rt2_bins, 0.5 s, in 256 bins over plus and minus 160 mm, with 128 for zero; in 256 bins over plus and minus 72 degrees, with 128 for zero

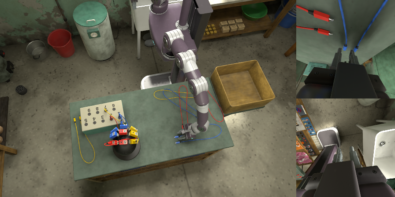R 207 -367 249, 0 0 -100, -1 -100 0, 26. L 86 660 42, 50 -3 -86, 6 100 0, 26. Base. Camera 379 957 1446, -9 -40 -91, -98 21 1

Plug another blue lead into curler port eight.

0 128 128 128 128 128 128 184 135 126 121 128 128 130 184 128 128 128
